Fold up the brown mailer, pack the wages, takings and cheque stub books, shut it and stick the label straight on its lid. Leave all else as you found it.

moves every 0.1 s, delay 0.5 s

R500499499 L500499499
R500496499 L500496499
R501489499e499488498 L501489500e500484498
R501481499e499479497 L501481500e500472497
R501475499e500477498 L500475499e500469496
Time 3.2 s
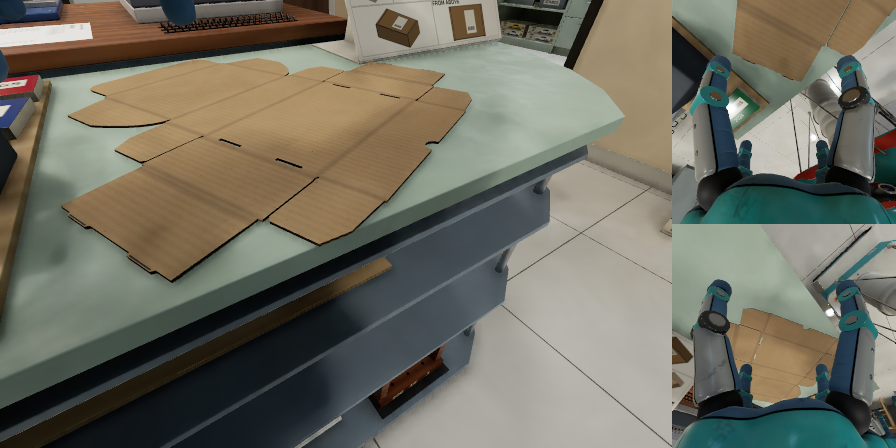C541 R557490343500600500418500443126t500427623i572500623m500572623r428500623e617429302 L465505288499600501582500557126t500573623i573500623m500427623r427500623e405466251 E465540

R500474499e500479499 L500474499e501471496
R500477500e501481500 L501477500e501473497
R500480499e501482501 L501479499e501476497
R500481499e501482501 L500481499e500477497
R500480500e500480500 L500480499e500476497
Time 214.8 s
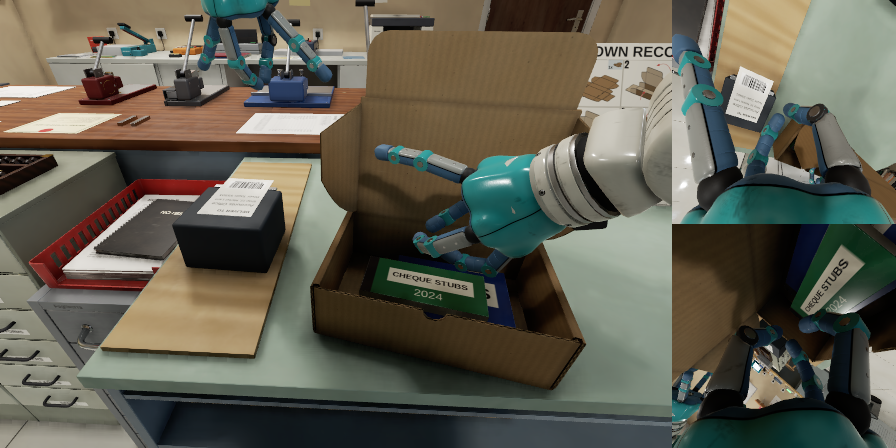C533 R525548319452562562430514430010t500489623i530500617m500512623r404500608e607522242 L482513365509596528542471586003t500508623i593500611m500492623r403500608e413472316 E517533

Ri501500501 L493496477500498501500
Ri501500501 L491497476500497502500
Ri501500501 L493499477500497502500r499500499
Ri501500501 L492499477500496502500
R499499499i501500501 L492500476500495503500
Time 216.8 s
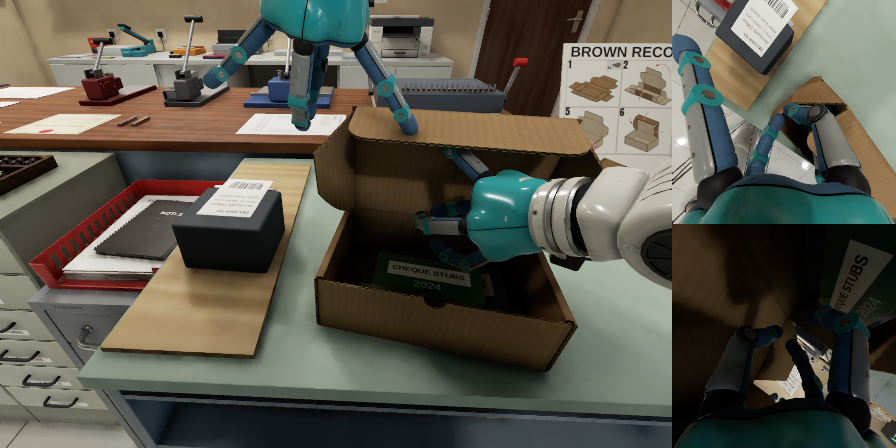C533 R527550328451545575417501445010t500489623i538500622m500512623r405500609e602532234 L493521330482594529519475595003t500508623i593500611m500492623r400500605e431466319 E517533

L500492504500504499500r507500506e496491500
L500480510500509495500e488483498
L498477519499511492500r506500506
L495482528497511490500r503500503
L486492533493508487500r504500504e464511496
L474505533488505484500r505500504
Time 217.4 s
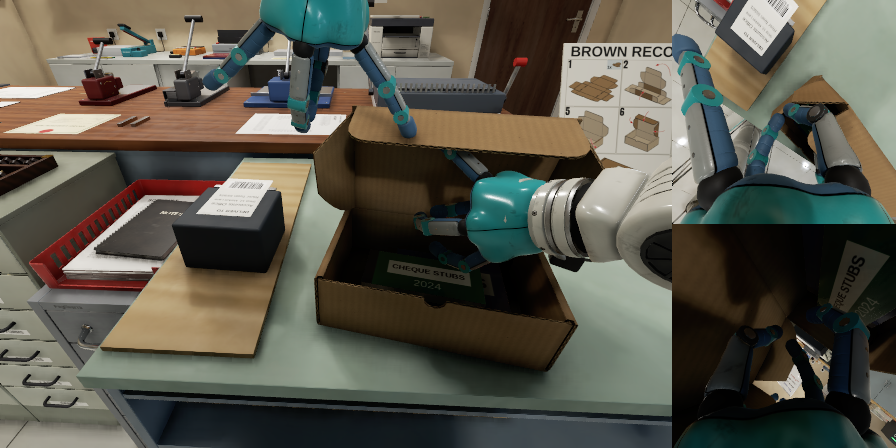C533 R527550328451545574417501445010t500489623i539500623m500512623r405500609e602532234 L493520330484594529521475594003t500508623i593500611m500492623r402500607e429465318 E517533

L468515530485503482500r505500504
L469520525485502482500r498500498
L472523519486501481500r495500496
L473526515486500481500r494500495
L476529511486500481500
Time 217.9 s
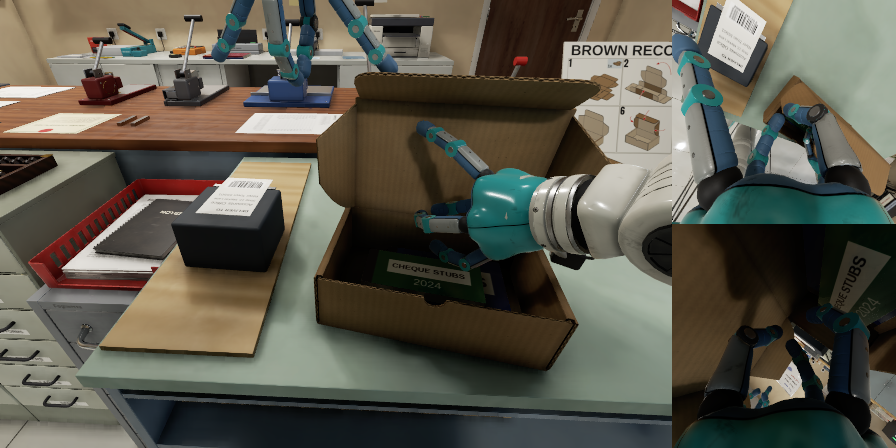C533 R527550328451545574417500445010t500489623i539500623m500512623r405500609e602532234 L487514345510598519531479593003t500508623i593500611m500492623r408500612e412466316 E517533

L479531508487500481500
R504496485499498500500 L487524504490500486500
R510493465498495498500 L497513500494500493500
R521491458496492496500 L505505497496500497500
R532491463495489495500e550463486 L505504497497500498500
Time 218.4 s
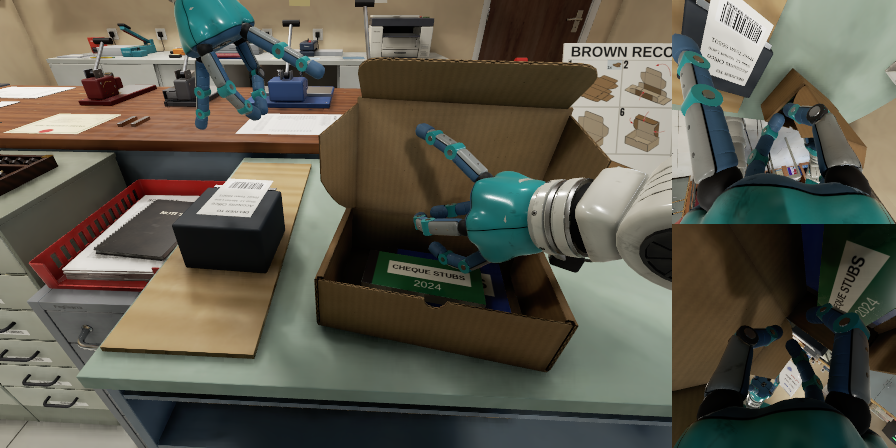C533 R527550328451546574417500445010t500489623i539500623m500512623r405500609e602532234 L473528355545589491528495596003t500508623i593500611m500492623r404500609e396481309 E517533

R538491471494486495500e554446492 L503505499497500498500
R542491475494485495500e550437493 L504505499497500498500
R543492480494486495500e540434495 L504504498497500498500
R544493486493487495500e528446492 L503504497497500498500
R546494490493487495500e516467488 L503504498497500498500
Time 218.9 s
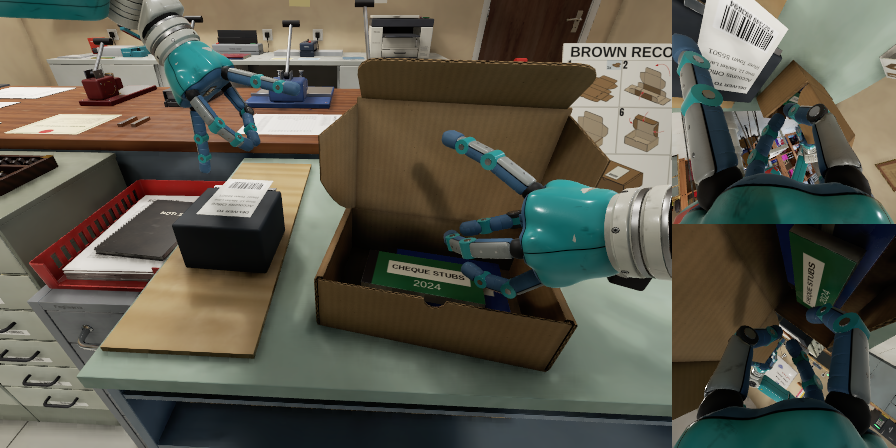C533 R538547311444553564425501434010t500489623i539500623m500512623r405500609e618524227 L471537355558579480528504596003t500508623i593500611m500492623r404500609e396489308 E517533

R548496492492485495500e510481489 L504504498497500498500
R549496495491483495500 L504504498497499498500
R548496501491482496500 L504505498497499497500
R545496510490484497500 L504504499497500497500
R538497520489486499500 L504505499497500498500i502500498
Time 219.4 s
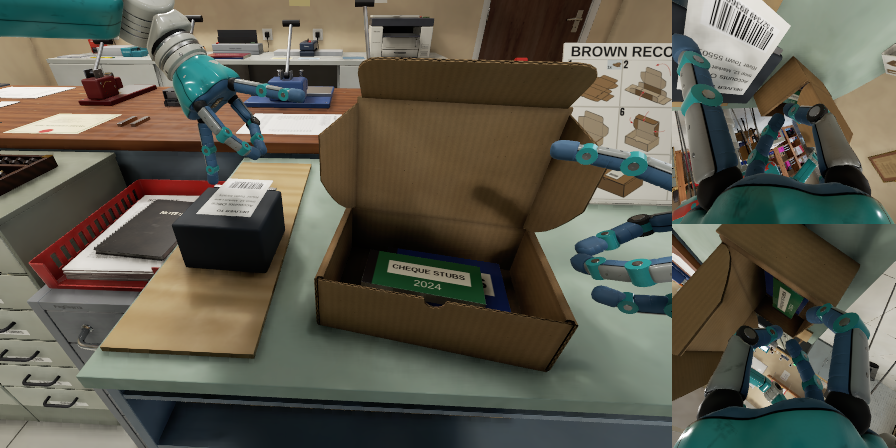C533 R561545303438565543442499419010t500489623i539500623m500512623r405500609e637495222 L473540354561576476528508596003t500508623i593500611m500492623r404500609e399492308 E517533

R528498524489489500500 L503507498497500498500i502500498
R514498515493494499500 L502507498i502500499
R504499504 Li502500498
L500507497i501500499
Li499500500
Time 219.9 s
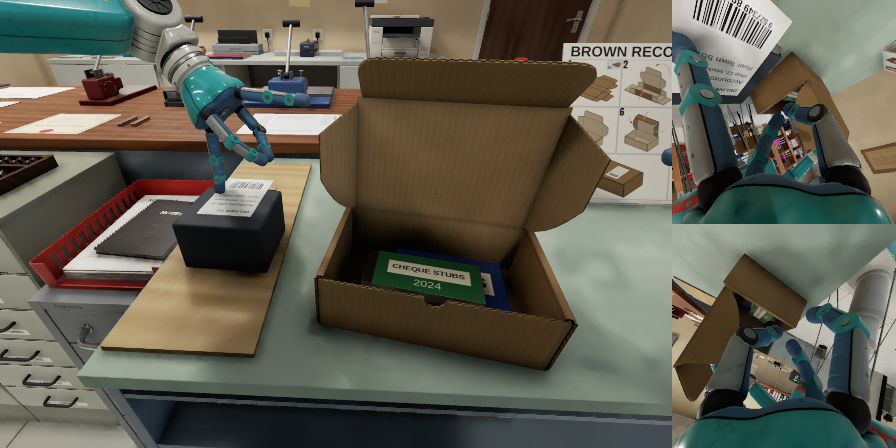C533 R586544306434574511468485407010t500489623i539500623m500512623r405500609e635491229 L475541354564572472528512595003t500508623i596500608m500492623r404500609e402494309 E517533

Li497500502
Li498500502
L499499498498500496500i496500504
L500488498i496500504
L500485498i498500502
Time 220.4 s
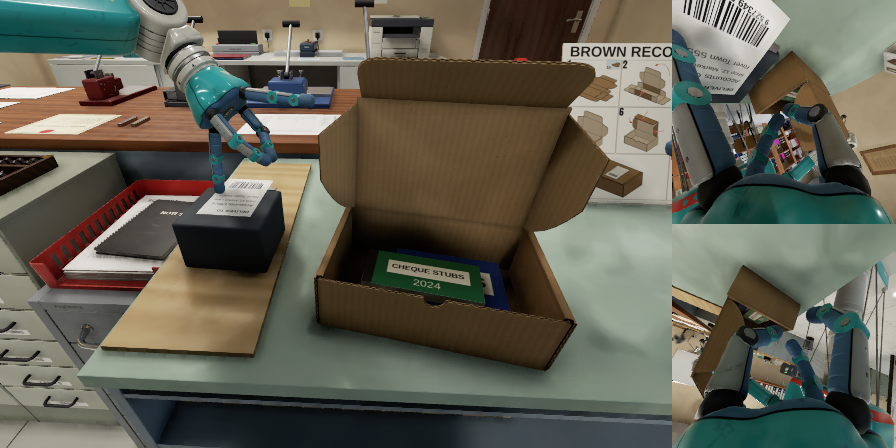C533 R590544309434575503473479406010t500489623i539500623m500512623r405500609e631491236 L476541354563573472527513595003t500508623i599500606m500492623r404500609e402494310 E517533

L500490498
R500498499 Li501500499
Li501500499
hold
hold
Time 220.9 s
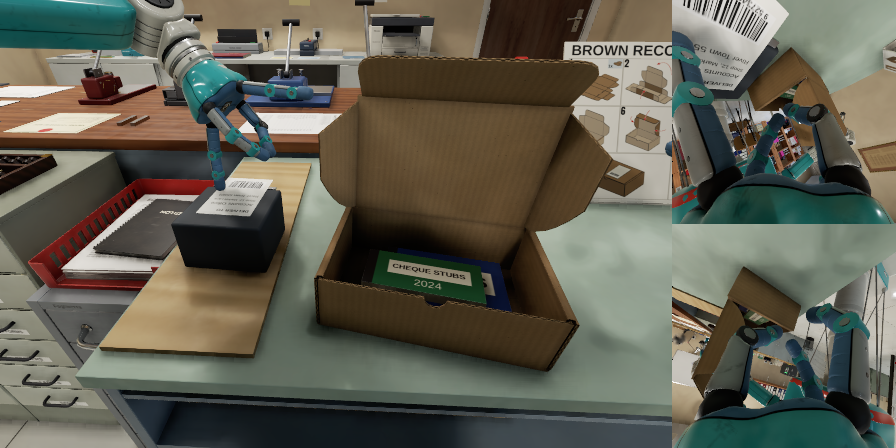C533 R590544309434575503473479406010t500489623i539500623m500512623r405500609e632491235 L476538353564571471528514595003t500508623i595500610m500492623r404500609e401493309 E517533

L499498499
L499497498
hold
L500498498
hold
hold
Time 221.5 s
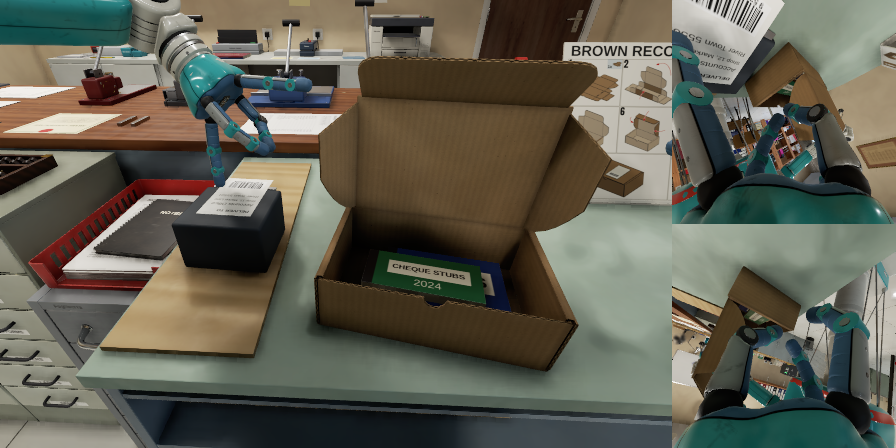C533 R590544309434575503472479406010t500489623i539500623m500512623r405500609e632491236 L476537353565570471528514595003t500508623i596500609m500492623r404500609e401493309 E517533

Li496500503
Li492500507
Li492500506
Li491500506
Li491500506
Li491500505
Li491500505
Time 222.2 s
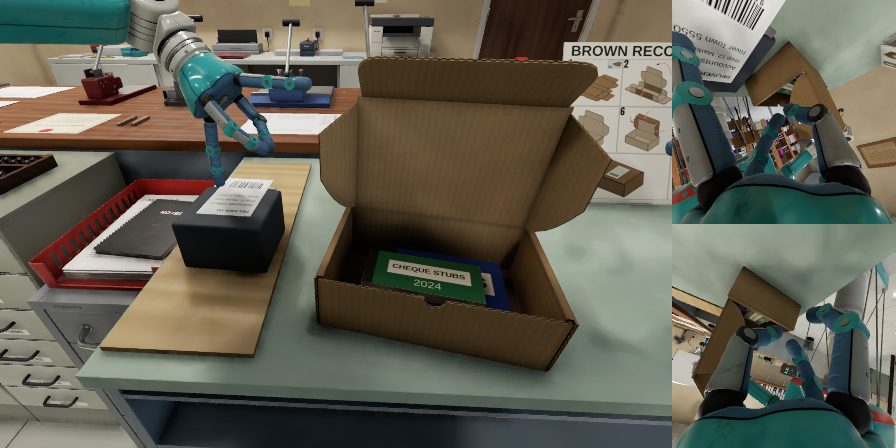C533 R590544309434575503473479406010t500489623i539500623m500512623r405500609e632491236 L476537353565570471528514595003t500508623i593500611m500492623r404500609e401493309 E517533

Li491500505
Li490500504
Li490500504
Li490500504
Li490500503
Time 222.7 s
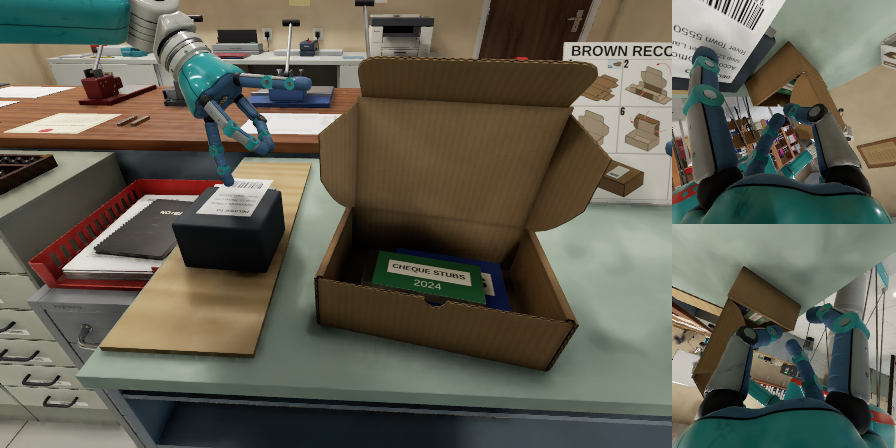C533 R590544309434575503473479406010t500489623i539500623m500512623r405500609e632491236 L476537353565570471528514595003t500508623i579500620m500492623r404500609e401493309 E517533

R498498501500500501500 L501499499499500500500i490500503
R490498512497500503500 L509502498496500501500i490500502
R481498525495500504500 L518505496492499502500i490500502
R477499531494500505500 L522507496490499503500i490500502
R477499532494500506500 L522507496490499503500i490500501
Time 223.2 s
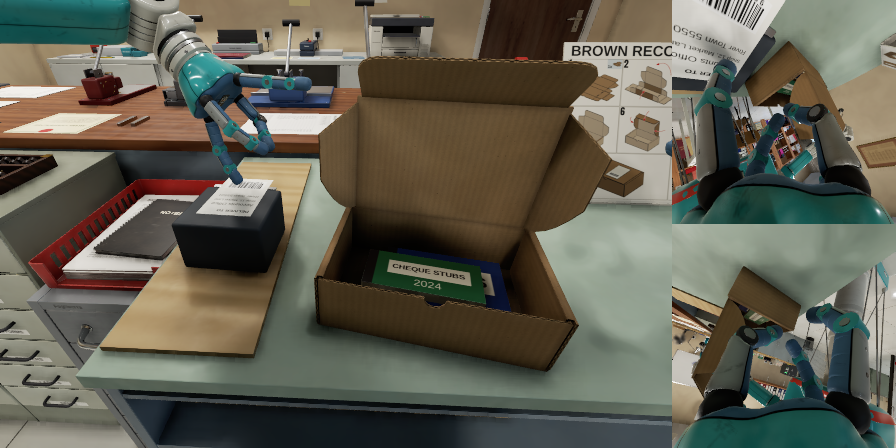C533 R590544309434575503473479406010t500489623i539500623m500512623r405500609e632491236 L476537353565570471528514595003t500508623i565500626m500492623r404500609e401493309 E517533

R478498530495500506500 L521507496491499503500i490500501
R478498528495499505500 L520506496492499503500i490500500
R477499519497499503500 L521504494494499502500i490500500
R476499508 L521500491i490500500
R480498502 L520498490i492500499
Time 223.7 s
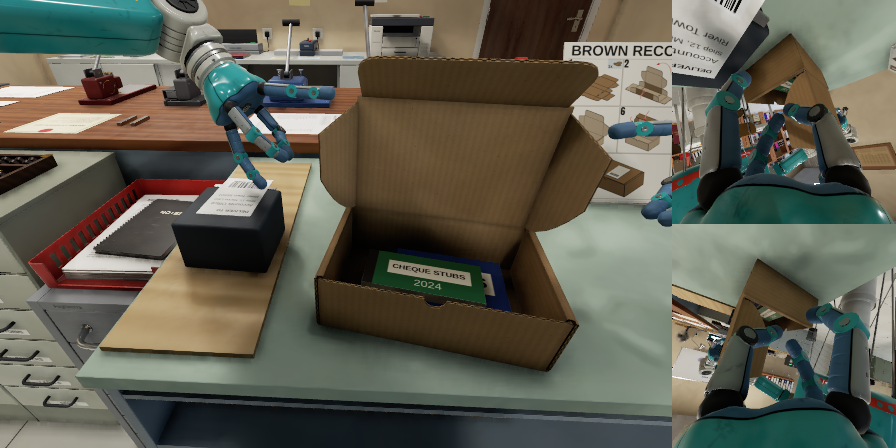C533 R581543322428569496475469408010t500489623i539500623m500512623r405500609e619494251 L485540351563568462526529592003t500508623i551500629m500492623r404500609e411495312 E517533

R483498501 L517498492i494500499
R485499501 L514499493i496500499
R486500499 L511499492501500500500i496500499
R488500493 L507500488
R490502487501501499500m500500501 L502502484501500499500i497500499
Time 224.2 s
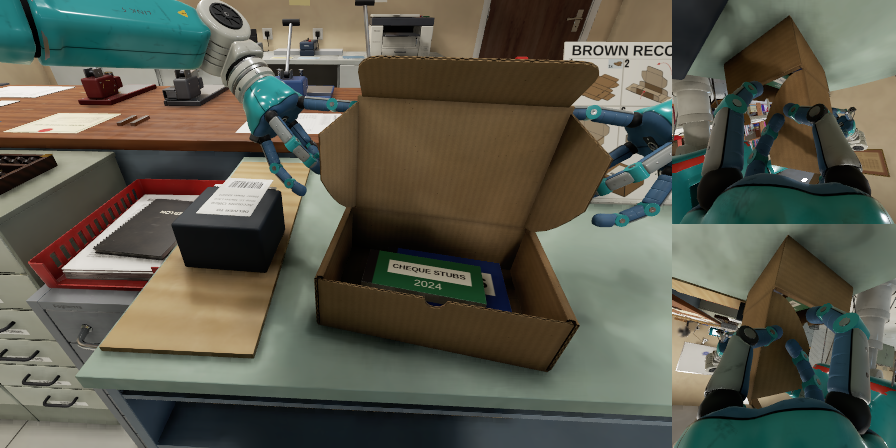C533 R568543331425566492477464410010t500489623i539500623m500512623r405500609e605494263 L496542348562566457523537590003t500508623i537500629m500492623r404500609e420496313 E517533

R491503484504500499500t500499500 L499504482503500499500i497500499
R493505482506500499500t500498501 L498505481506500498500
R494506483510500497500t500497501 L497506483511500497500i498500499
R496506486515500496500 L497507486514500496500i498500499
R497506490517500496500t500498501 L497508488516500496500i498500499r502500501
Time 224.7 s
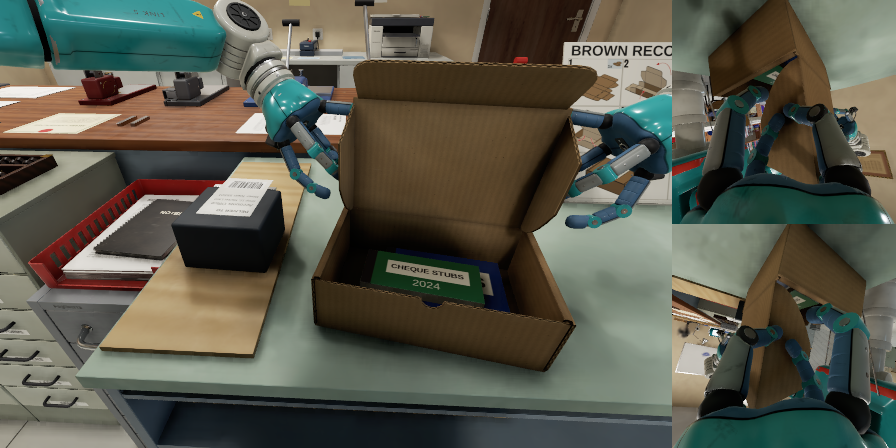C533 R562544328426566493476464410009t500489623i539500623m500511623r405500609e608495260 L501543343562566458524536590002t500508623i531500628m500492623r404500609e419498313 E517533

R498508492516500496500t500500501 L498509490517500496500i498500499r502500502
R498509492516500495500t500501501 L498509492517500495500i498500499r503500503
R498509492517500495500 L498510493517500495500i498500498
R498509493517500496500t500501500 L498510493517500496500i498500498
R498509494516500496500t500501499 L498510493516500496500
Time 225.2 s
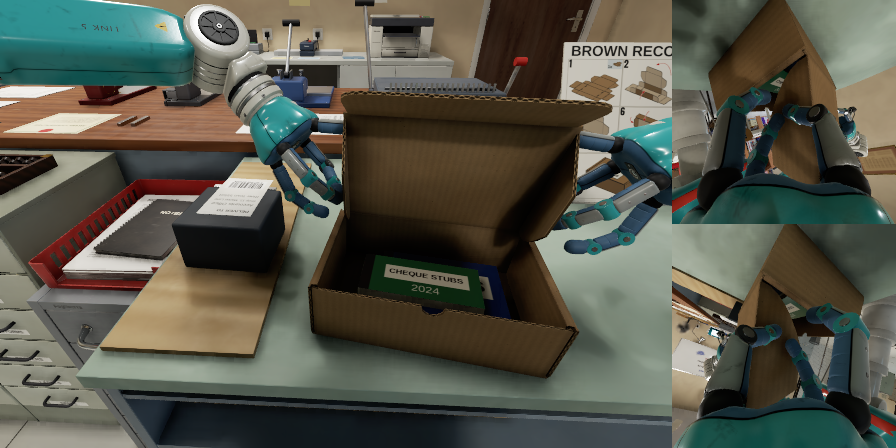C533 R559549321430570511475489404011t500488623i539500623m500511624r405500609e620499248 L500548335566571475525511596002t500507622i527500626m500492623r403500607e406500309 E517533

R499505496511500497500t500499499 L499506495511500497500
R499501498t500497499 L499502498505500499500
L500500499
hold
Rt500499501m500501499
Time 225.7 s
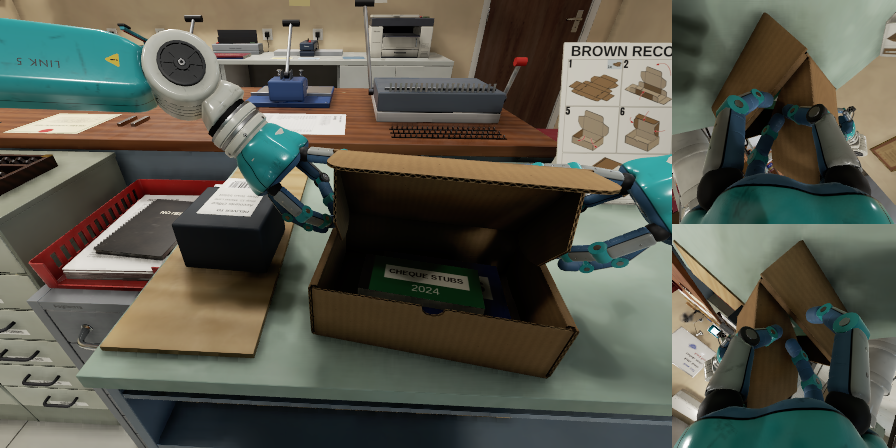C533 R558554318435570530476519405009t500489624i539500623m500511624r405500609e626502238 L499553333572569495524482595002t500507622i524500624m500492623r403500608e397502303 E517533

Rt500501501m500502500
R500498499t500503501
R499498498m500501500
Rt500503500m500499500
hold
Rt500501499
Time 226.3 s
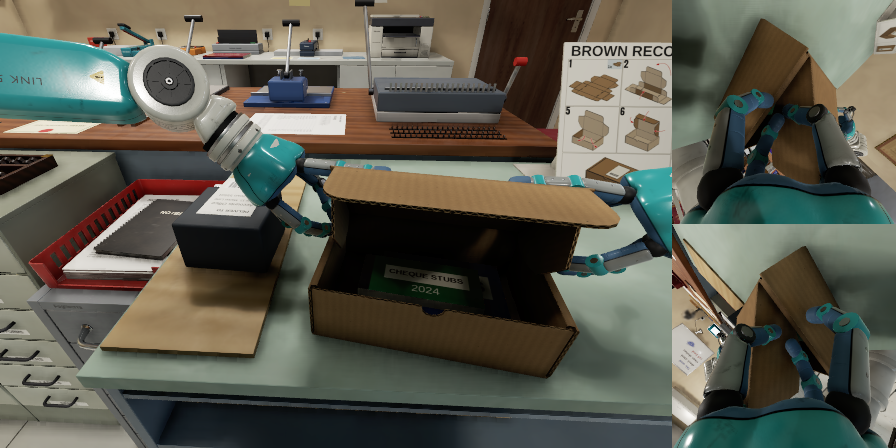C533 R558554318435569533476522406011t500487623i539500623m500512623r405500609e626502237 L499554332572569498524478594002t500507622i524500624m500492623r404500608e396503303 E517533

Rt500498499
R500499499499500498500t500497500 L494495498
R500498498496500494500t500496500 L477486494500499502500
R500497497494500491500t500498500 L466479485500495504500i499500500
R500497496495501490500t500501500 L468480471499489509500
R500499495499501491500 L476483459497486513500
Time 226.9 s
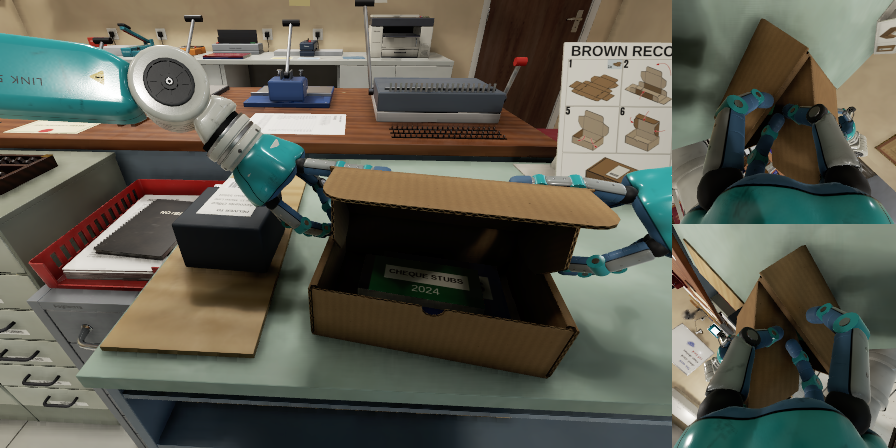C533 R558554318435569533476522406008t500490623i539500623m500512623r405500609e627502237 L499554332572569498524478594002t500507622i524500624m500492623r404500608e396503303 E517533

R501500497502500495500 L488489469497489510500
hold
hold
hold
hold
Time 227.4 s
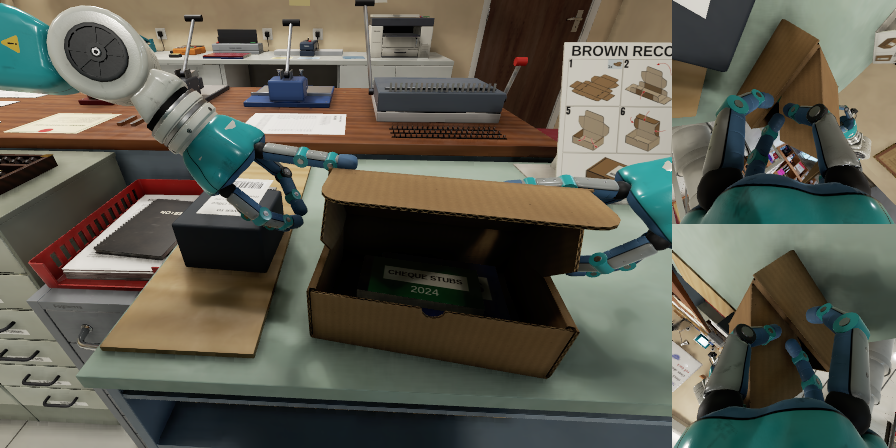C533 R559554317446579528478519404011t500488623i539500623m500511623r404500608e627496241 L486546323565576505515481597003t500508623i524500624m500492623r405500610e383491298 E517533

R500501499504500499500 L503494473496491508500e507515501
R499503499509500497500 L505489448493481515500
R500504497509500497500 L511488444494478516500
R499503498 L520491452493480514500
R499502500 L530494461493483512500
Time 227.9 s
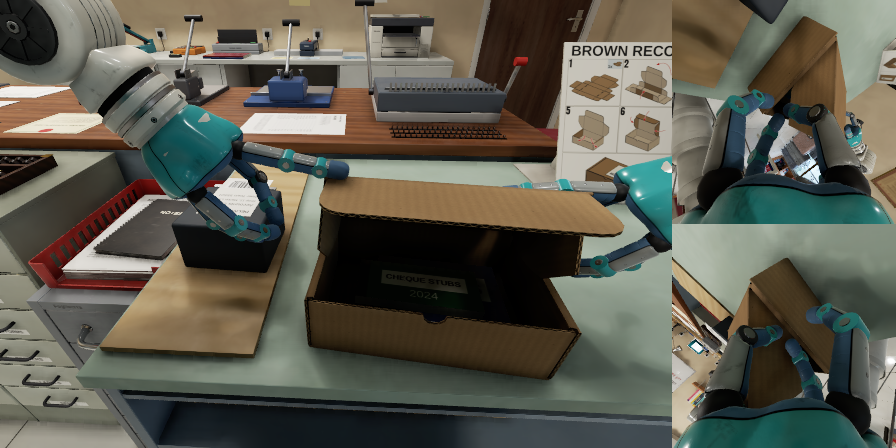C533 R559554316447580530478521405010t500488623i539500623m500511623r404500608e627496241 L484545318560580508509484598003t500508623i524500624m500492623r405500610e382490298 E517533

R500502500 L537496467493485510500e577513521
R500502499 L543498475494487508500e575505515
R500502499 L547499488495491505500e565502506
R500502499 L540499496496495503500
L520499499
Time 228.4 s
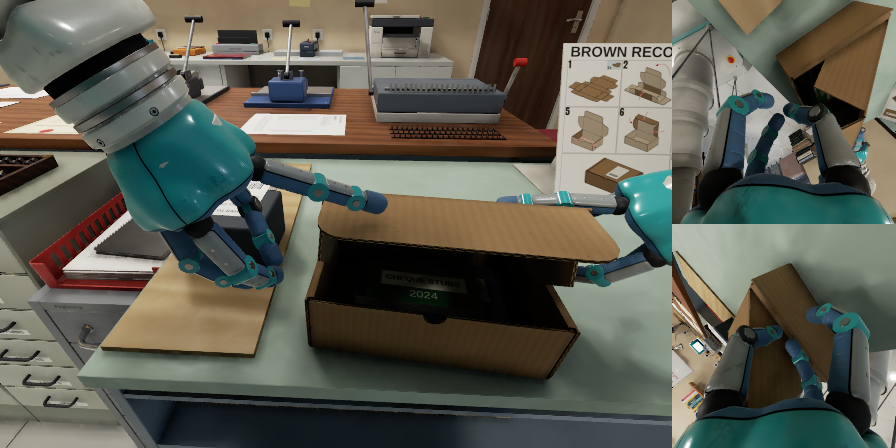C533 R559556316449578538478531407010t500488623i539500623m500511623r404500608e628497239 L491541294536592513479495598003t500508623i524500624m500492623r405500610e407503307 E517533

L504498499500499500500
hold
Rm500501500
R499499500500499499500 L500500500
R498497500499497499500 L500501499500499500500
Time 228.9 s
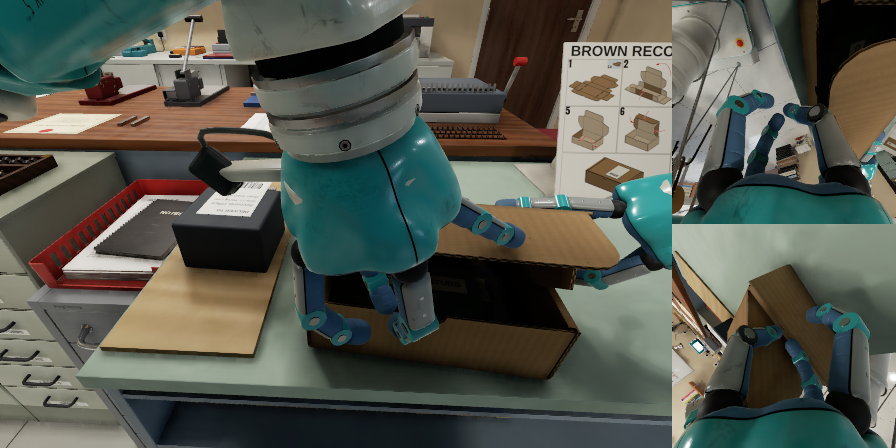C533 R559557316449577538478531407009t500488623i539500623m500511623r403500607e627498238 L512541286524597509463500593003t500508623i524500624m500492623r405500610e436504311 E517533

R497496500498495500500 L500501498500498500500
R497496500 L500500498
hold
hold
L500499499
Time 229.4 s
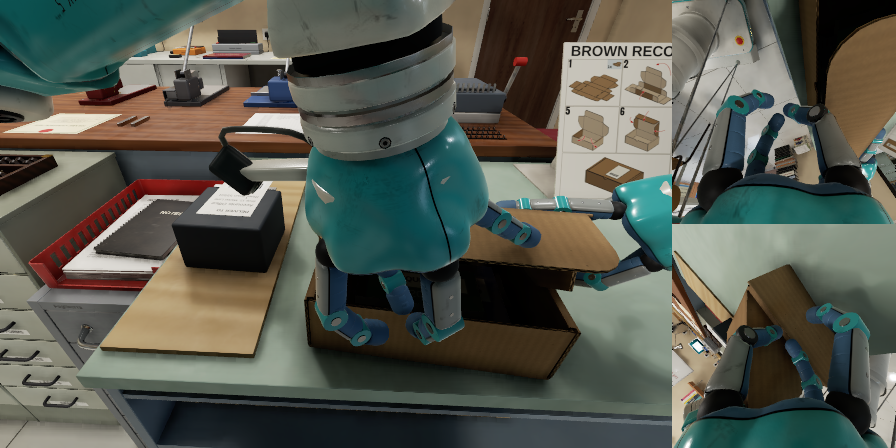C533 R559557316449578537479530407010t500488623i539500623m500512623r403500607e627498239 L513541286524597510462500592003t500508623i524500624m500492623r405500610e436505311 E517533

R499500499501498500500 L501501498500498500500
R499501499501497499500 L501502497500496500500
R499502499501498499500 L501502497
R499503498502499499500 L501501497500498500500
R499503498m500500501
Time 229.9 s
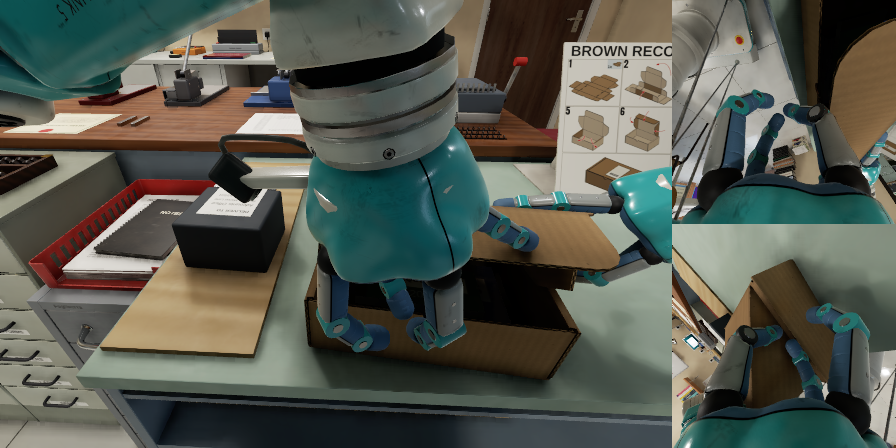C533 R558556316447578533483529406010t500488623i539500623m500512623r404500608e627497240 L513541286524597510460500592003t500508623i524500624m500492623r405500610e436505311 E517533

Rm500500501
Rm500500501
Rm500502501
Rm500505502 L500500500
R500502499 L499506500
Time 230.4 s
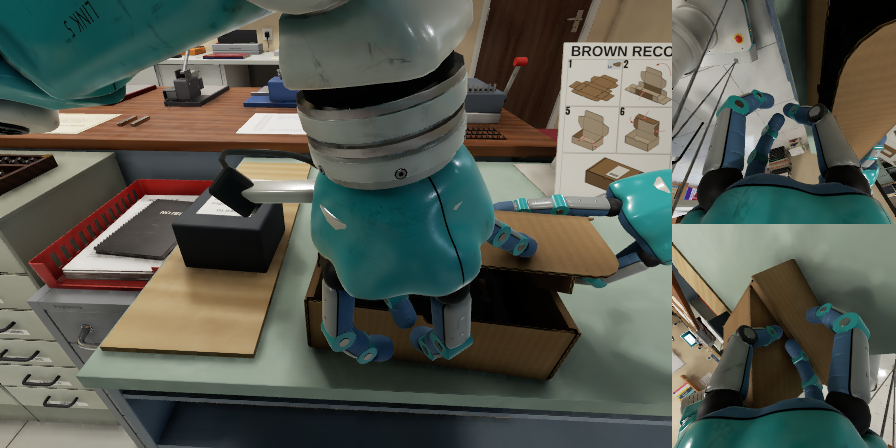C533 R558557316447578534485531406008t500488623i539500623m500510622r404500608e627498240 L513543285523597511456500590003t500508623i524500624m500492623r405500610e438507310 E517533

R500503499 L499513500
R500504498 L499516500
R500504499m500504502 L500516501
L500514504
R500503499 L500511506
L501510506
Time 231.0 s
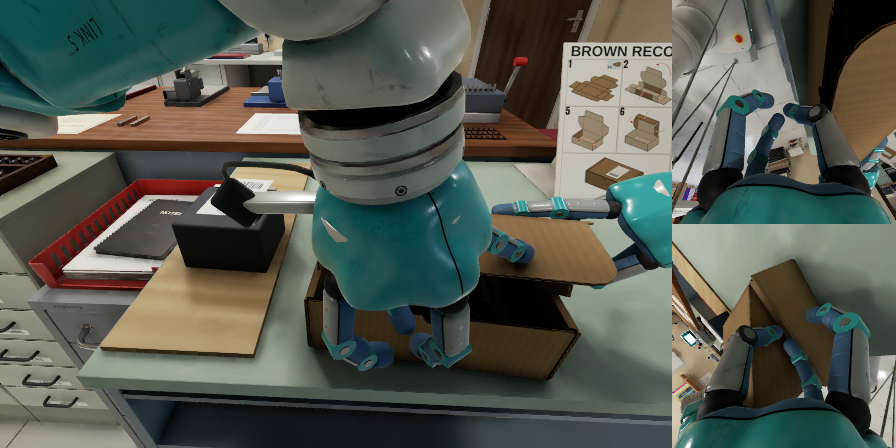C533 R558557316447577534485531406006t500488623i539500623m500508621r404500608e627498240 L513546285523597511456500590003t500508623i524500624m500492623r405500609e437508309 E517533

Rm500505503 L501508505
R500502500
L500501502
hold
R500499500 L500499500500500500500
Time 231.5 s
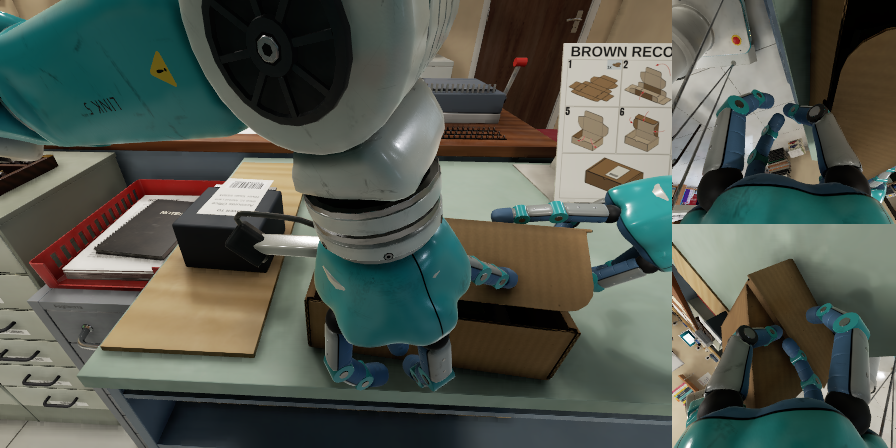C533 R558558316447578534486531406004t500488623i539500623m500506620r405500608e627499240 L513554287524596511457500590003t500508623i524500624m500492623r404500609e434511308 E517533

hold
hold
hold
hold
R499502500502500500500 L501506508499499501500
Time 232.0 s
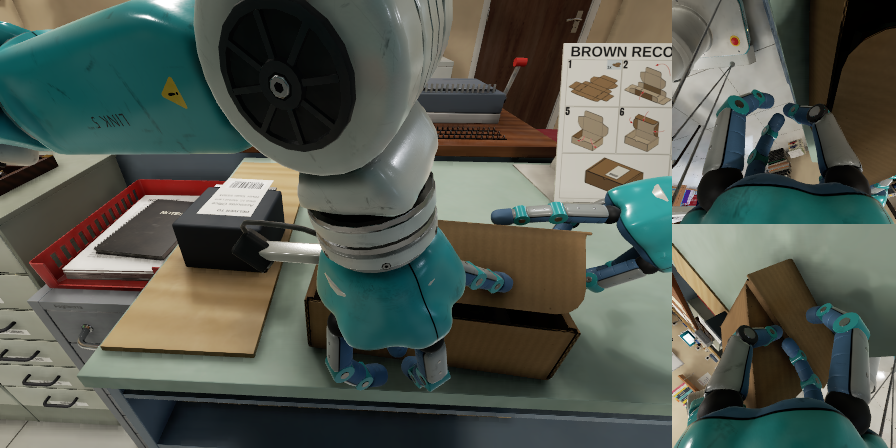C533 R558558316447578534486531406004t500488623i539500623m500506620r405500608e627498240 L514554287524596512457500590003t500508623i524500624m500492623r404500609e434511307 E517533

R499503500505501499500 L502512515499498502500
R499502499508501498500 L502512516
R499501497510500498500 L502508512
R500501496514500498500m500505503 L501507506
R500500496519500497500 L501508502
R499499496519500496500 L500507500
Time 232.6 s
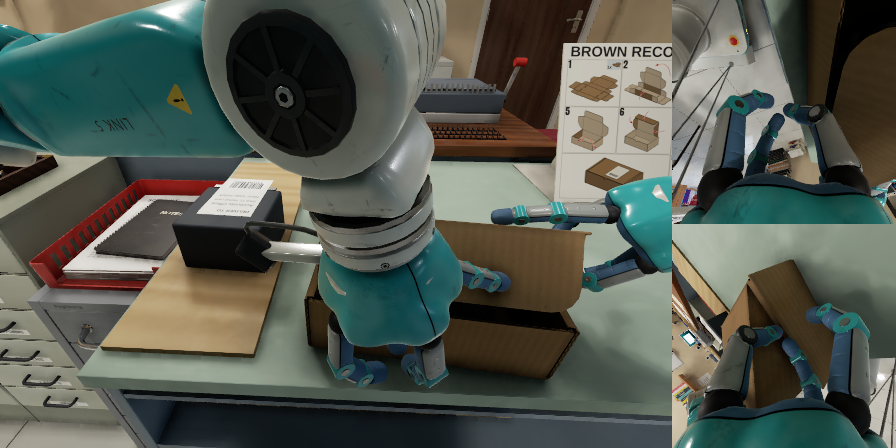C533 R558558316448577537485535407004t500488623i539500623m500506620r405500608e627499239 L514557290524596512456500590003t500508623i524500624m500492623r404500609e433512307 E517533

R499498496518500497500 L500506499
R500498496517500497500m500505503 L500505499
R500498496517500497500 L500505499
R500498497516500497500 L500504499
R500498497515500497500m500506502 L499504498
